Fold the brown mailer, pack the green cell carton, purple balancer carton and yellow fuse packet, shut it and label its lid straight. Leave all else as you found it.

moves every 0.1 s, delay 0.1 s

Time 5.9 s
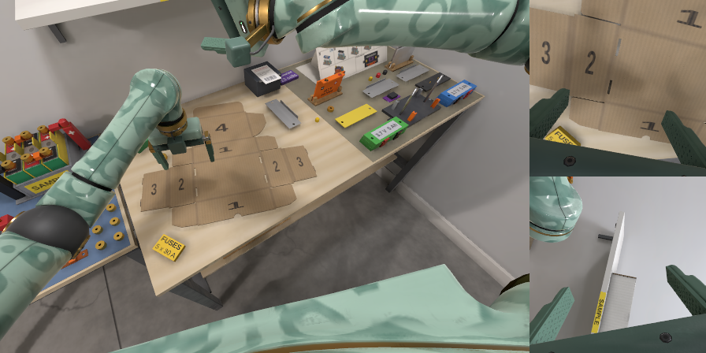C556 R469537354415520548471405487110e588528316 L449620342499600500598501522110e420581278

R517532512463524496500e490493503
R518533504465524494500e489491503
R519532495467522493500e487492503
R520530488470520491500e490491502
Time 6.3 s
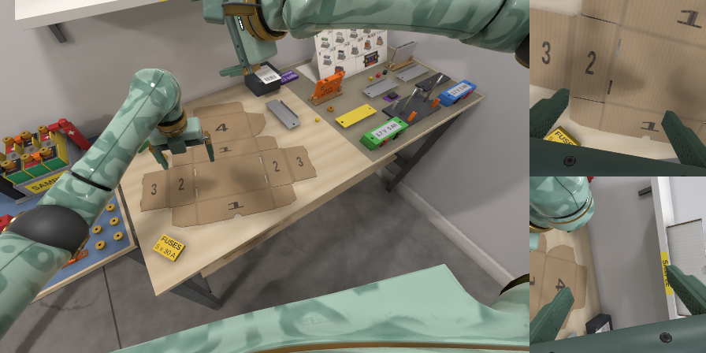C556 R477551358436554555472417548110e583526318 L449619342499600500598501522110e420581278

R520525482472518490500e489492502
R519522478474517489500e490493502
R518517476477515489500e489493502
R518513475479513489500e492493501
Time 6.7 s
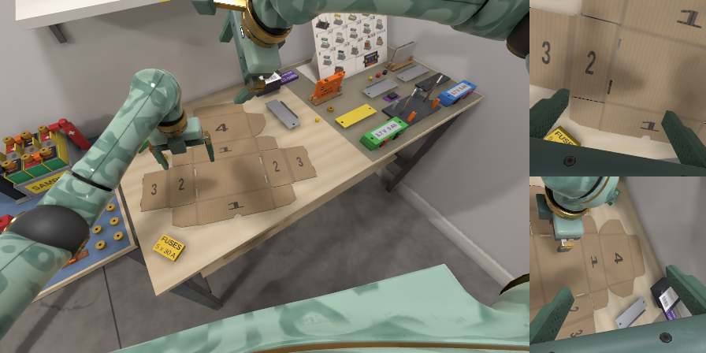C556 R485562350459582541480448583110e579523318 L449620342499600500598501522110e420582278

R518509474481511489500e492494501
R516506474483509489500e491494501
R515503476485507489500e492494501
R513500478488506490500e492495501
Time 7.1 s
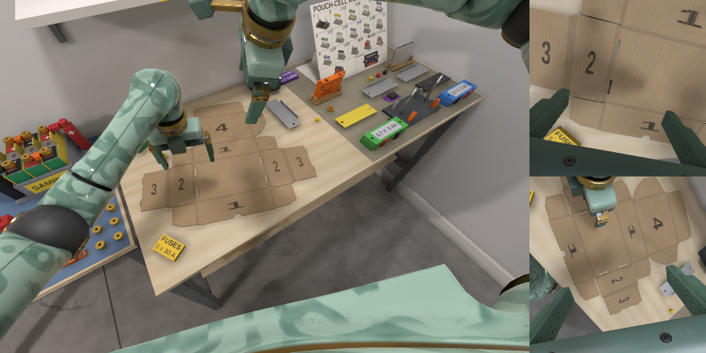C556 R493566340479595521489476596110e576520319 L449620342499600500598501522110e420582278

R512500480489505491500e493497501
R511498483491503492500e494497501
R509497485492502493500e494495499
R507497487493502494500e495496500
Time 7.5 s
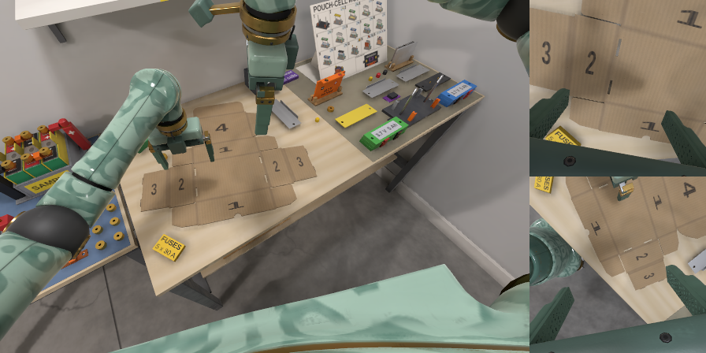C556 R498566332492599508493492599110e574519319 L449620342499600500598501522110e420582278

R505497491495502495500e496498500
R504498493497501496500e498498500
R503499495498501497500e498499500
R502499496e499499500
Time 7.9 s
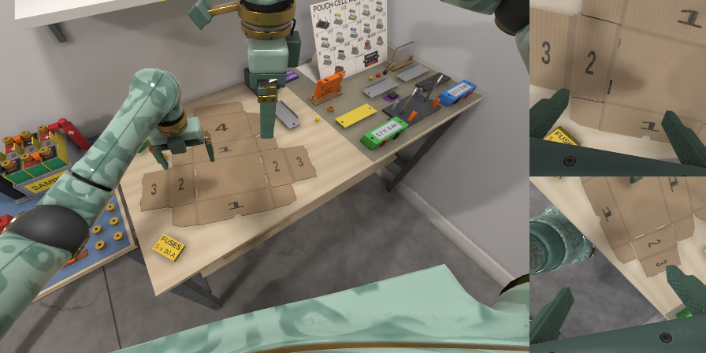C556 R500565328499600501495499600110e572518319 L449619342499600500598501522110e420582278

Re500500500
hold
R500499500
hold
L500499500
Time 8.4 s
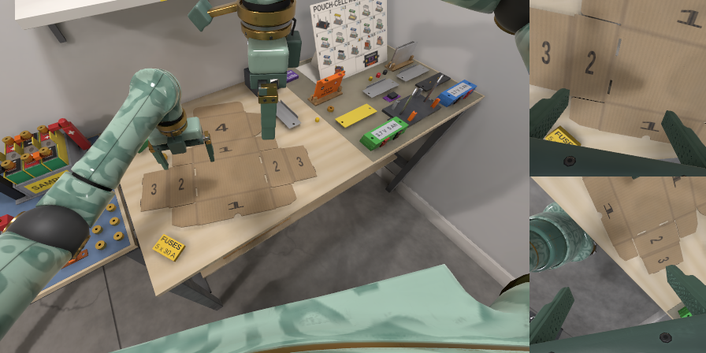C556 R500565327500600500496500600110e572518319 L449619342499600500598501522110e420582278

L501495501501503500500
L502486504502510500500e493488505
L502474507503518500500e487478510
L502464509504525500500e484470513
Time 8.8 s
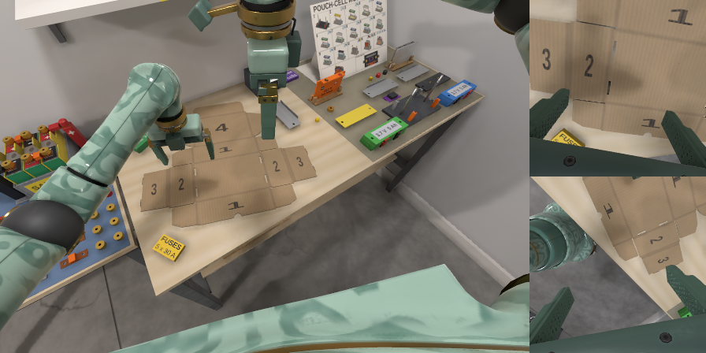C556 R500565328500600500496500600110e572518319 L449614344500600503600500507110e417577280

L501457508504530501500e482462514
L499452504503535502500e479454513
L497450499501538503500e477448509
L493450494500538503500e477444506
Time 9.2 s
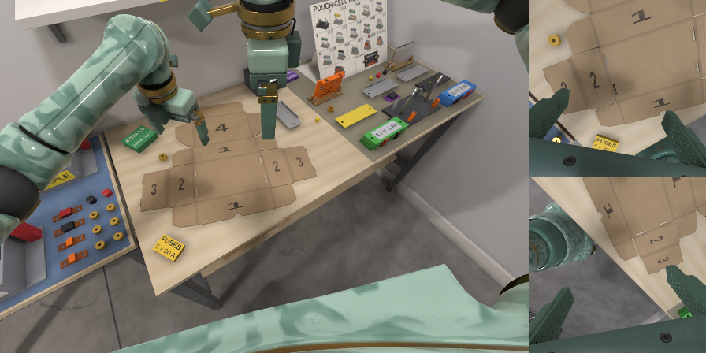C556 R500565328500600500496500600110e572518319 L449594346499600507590504457110e408558286

L490452489498536503500e478443500
L487456485497533503500e480445495
L486461483496529502500e482449491
L487467482496524500500e484457489
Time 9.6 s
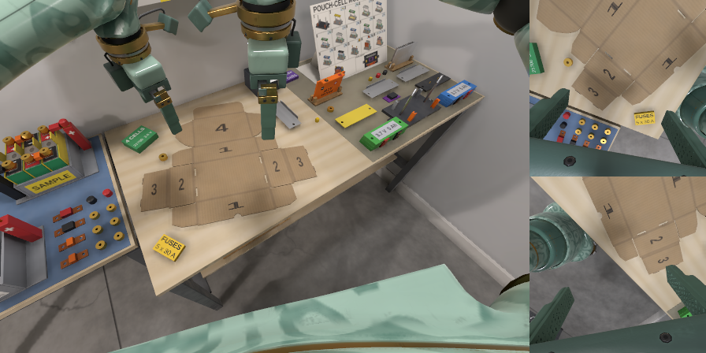C556 R500565328500600500496500600110e572518319 L444575340498600505558505419110e399534284

L488473484496519499500e488464489
L491479487497514499500e492474491
L494486491498508500500e496483494
L497494496499503500500e498493497
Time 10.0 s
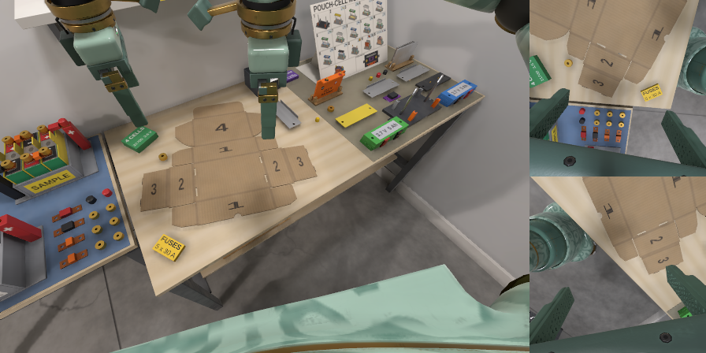C556 R500565327500600500496500600110e572517319 L440565335500600501539501408110e395522280

L500498499e500496499
Le501500501
hold
hold
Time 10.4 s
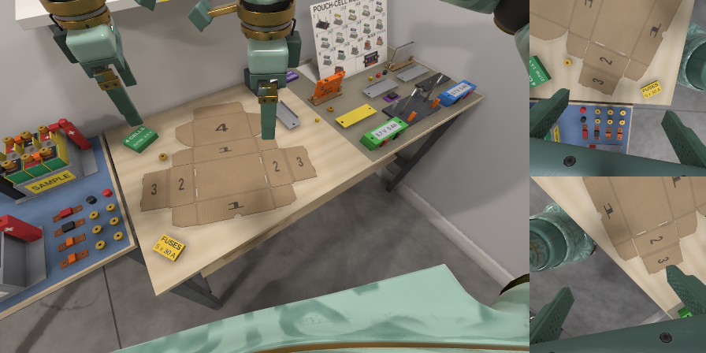C556 R500565328500600500496500600110e572518319 L440565334500600500539500408110e395522279

R500501499 L500501500
R500506500e501503500 L500506500e499503500
R500513500499500500500e500507501 L500512500499500500500e499507501
R500518500e501511502 L500518500e497514502
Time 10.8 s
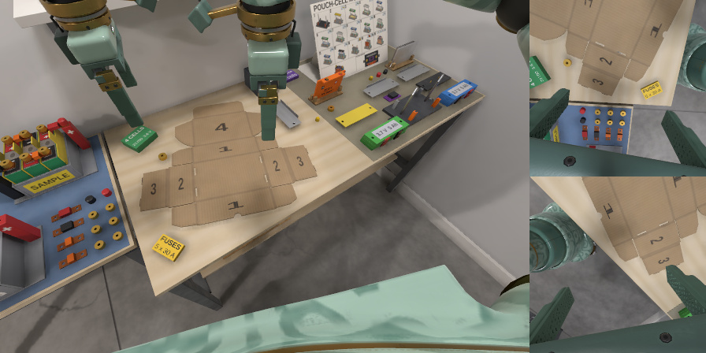C556 R501565327500600500496500600110e572517319 L440565334500600500539500408110e395521279

R500521501e501515503 L500522500e496519503
R500526500e501519505 L500527499e494522503
R500528500e501521505 L500528500e495523504
R500526500e501521506 L500526500e495523504
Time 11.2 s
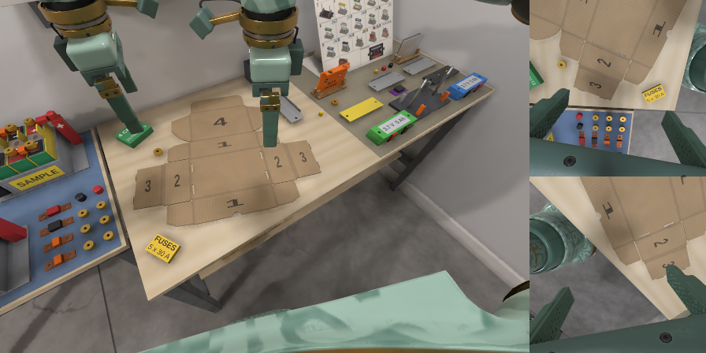C556 R501567323500600500496501600110e573515317 L441567330500600499539499408110e394520277

R500523500e501519505 L500522500e495521504
R500522499e501519505 L500522500e495520504
R500521499e501519506 L500522499e495520504
R500520500e500519506 L500521499e495520504
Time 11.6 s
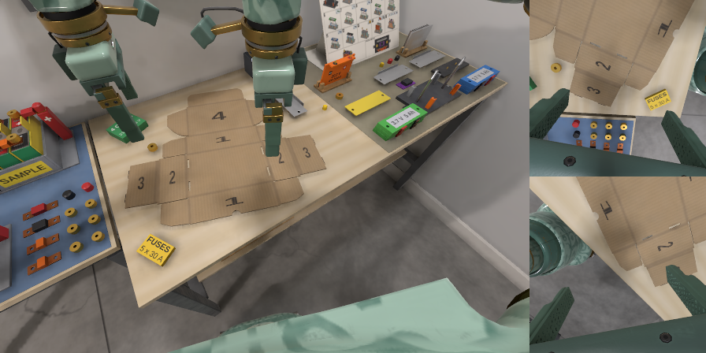C556 R502567320500600500496500600110e575513315 L442567326500600499539500408110e393519275

R500522499e500519506 L500522500e495520504
R500521499e500518506 L500521500e496520505
R500519499e500517506 L500519499e495519504
R500519499e500517506 L500519499e495518504
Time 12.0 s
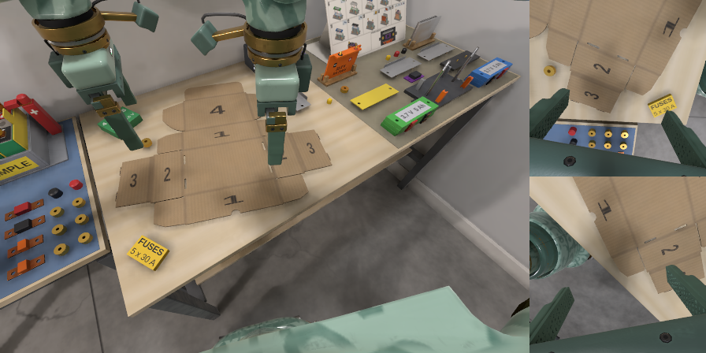C556 R503567315500600500495500600110e576512314 L443567322500600499539499408110e392519272

R500520499e500518506 L500520499e495518505
R501520500e501518506 L500520499e495518505
R501519499e501516506 L500518499e495517505
R500515498e500514505 L500514499e495515504
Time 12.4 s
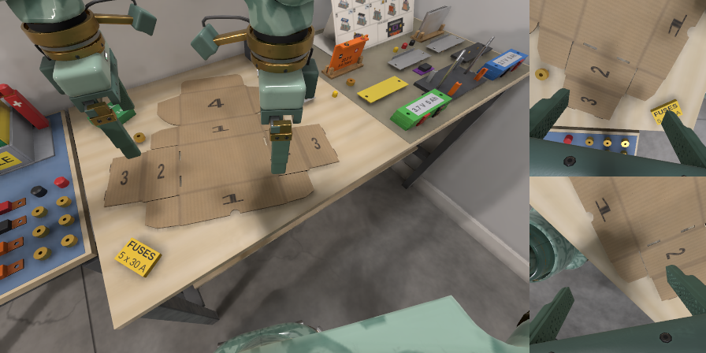C556 R504566310500600500496500600110e577509311 L444566317500600500539500408110e390516269

R500508498 L501508498
Re501501500 Le499503501
L501499498501500500500
R500501499500500500500
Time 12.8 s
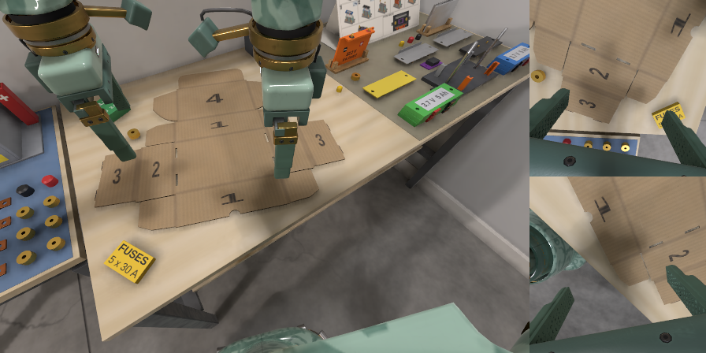C556 R505563307500600500496500600110e577506310 L445563314500600500539500408110e390514268

hold
hold
R495512498501498500493 L511513513502502494500
R490524497502496500487 L521525528504504487500
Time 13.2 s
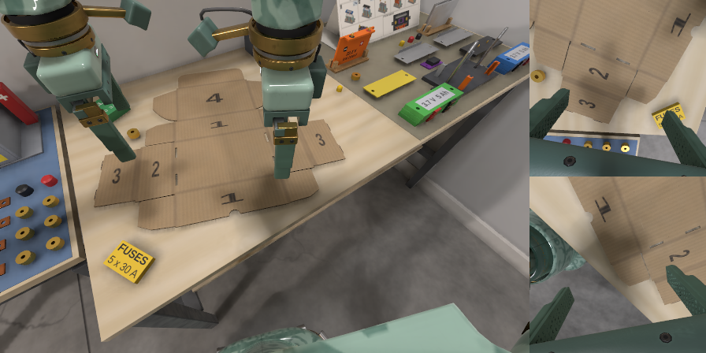C556 R504565307500600500494500600110e576507311 L446565317503600502538500407110e390516269

R487529498502495500500 L524531534504504485500
R487528498502495501493 L524529533505504485500
R488528496502495501500 L525528532506505485500
R488528496502495500494 L525529533506504484500
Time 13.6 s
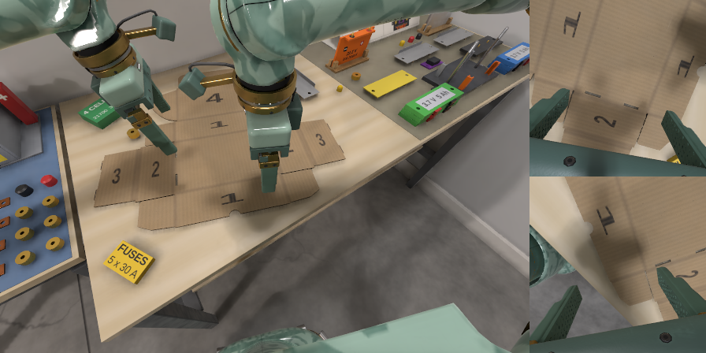C556 R498578306500600503487497599090e570515314 L457578331525597506531498405110e394533275

R487528497501495500500 L525529533506504484500
R488528497501496501493 L524528533506504485500
R488527497502496501500 L524528533506504485500
R489525497502496501500 L523526530505504486500
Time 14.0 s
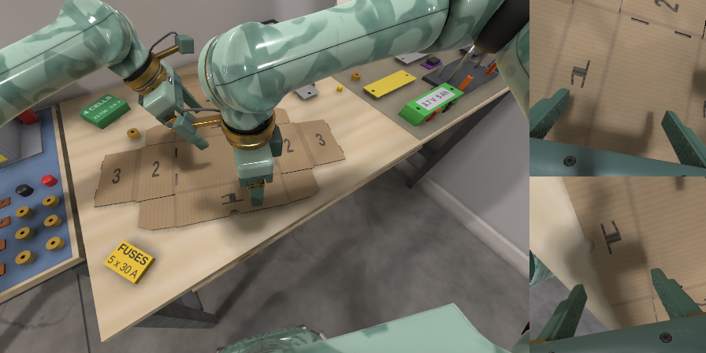C556 R493590305499600505480495598077e563523316 L467590345547588511524499403110e402548279

R493516498501497500500 L514517518504502491500
L505506506
hold
R500499499
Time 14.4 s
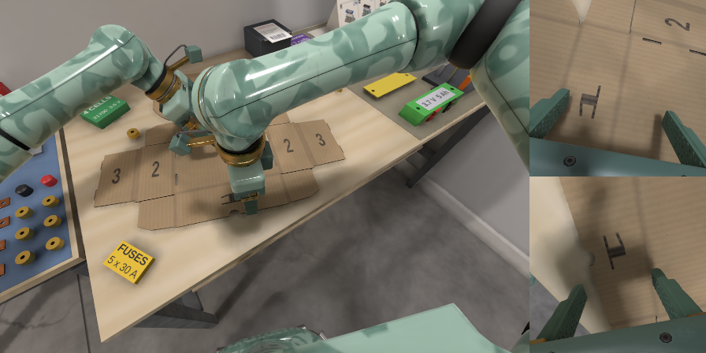C556 R491594305499600506477494597077e561526317 L471594350554583513522500403110e406553280

R500501500 L501502500
R500507500 L502508501
R500513499 L504514502
R500514499 L503515502
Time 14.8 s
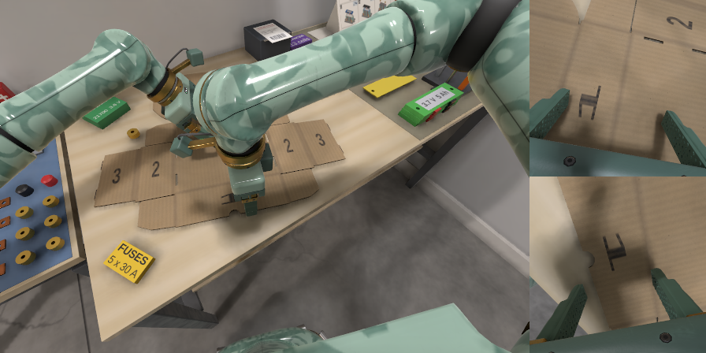C556 R491597305499600506478494597077e561528317 L472598351554583513522500403110e407555281

R500510500 L501512501
R499507500 L501510499500501500500
R499507500 L501514499
R500505501
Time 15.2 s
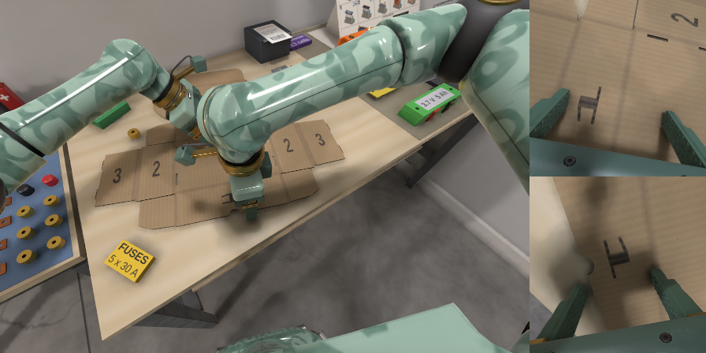C556 R491601305499600506477494597077e560531318 L472600352555582513522500403110e408557281

hold
hold
R500503505 L501516499e503503499
R499502508 L501518499
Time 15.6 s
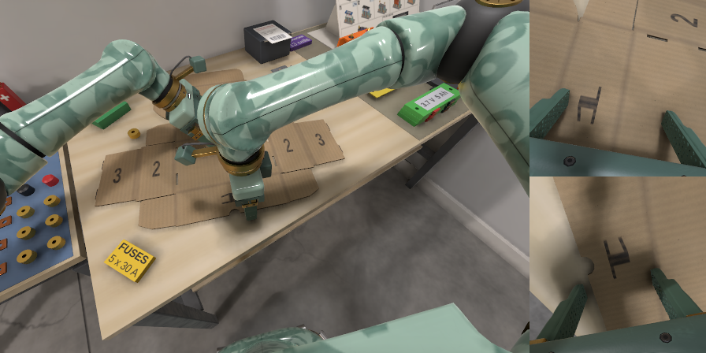C556 R491601305499600504477495597078e561531318 L472600352556582513522500403110e408557281

R498501511 L501519499
R498502512
R499502509
R499501506
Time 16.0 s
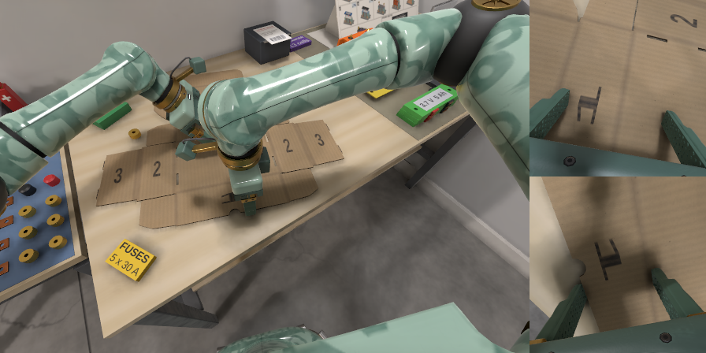C555 R490601308499600504477496597078e560532319 L472600352556582513522500403110e408557282

R499499506
R499497506
R499494506
R499492507
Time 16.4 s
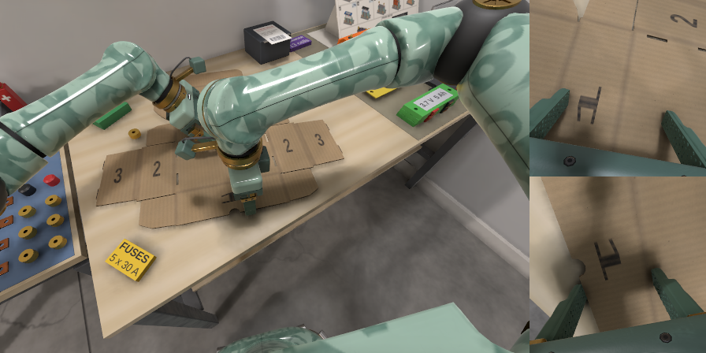C555 R490600308499600505477495597078e560531318 L472600352556582513522500403110e408557282

R499491507
R499489508
R498487510
R498485512
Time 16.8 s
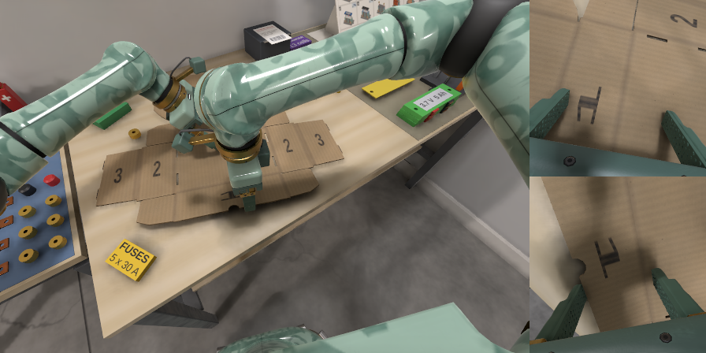C555 R490596309499600505477495597078e561528318 L472600352556582513522500403110e408557282

R497483515
R497483518
R496484522
R495486524
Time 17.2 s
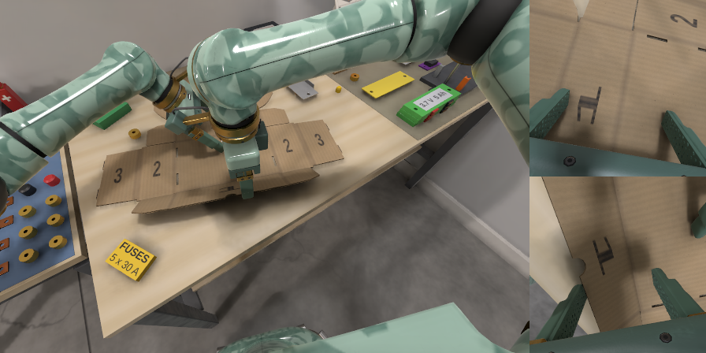C555 R489588313499600504477496597079e561524318 L472600352556582513522500403110e408557282

R497493519
hold
hold
hold
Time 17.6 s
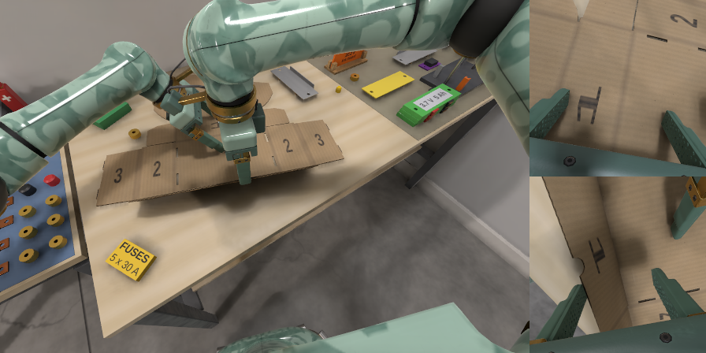C555 R488586316499600504477496597078e560523318 L472600352556582513522500403110e408557282

R504503484504500501461e504500500
R509503462505500501460
R512503451504500501460
R512506453504500501462
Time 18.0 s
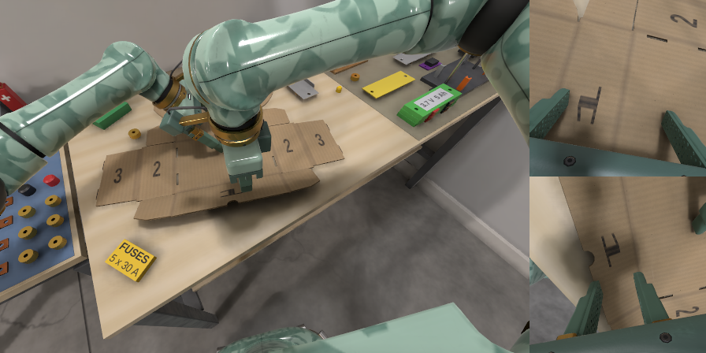C556 R491587302498600509477491597022e561521317 L472600352556582513522500403110e408557282

R508525470505500501500
R503541488507500502500
R500533501
R498514508
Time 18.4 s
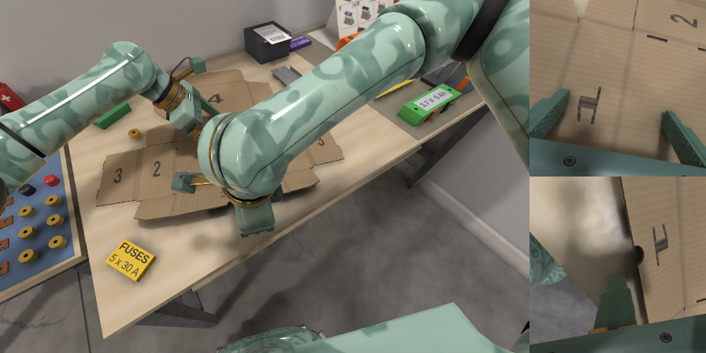C556 R493599294496598517478482596000e557526318 L472600352556582513522500403110e408557281

R498499513501500500500
R497491516502500500500
R496484519502500501500
R495480521503500502500
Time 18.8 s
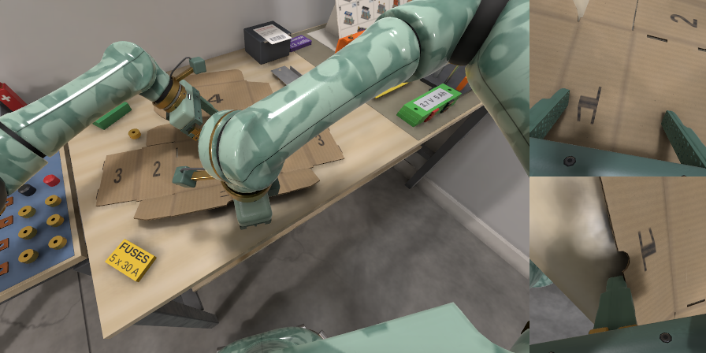C556 R492596299495598519478480595000e559524318 L472600352556582513522500403110e408557282

R494481528504500505500
R493485532502499508500
R492491534500498510500
R492496534498497511500
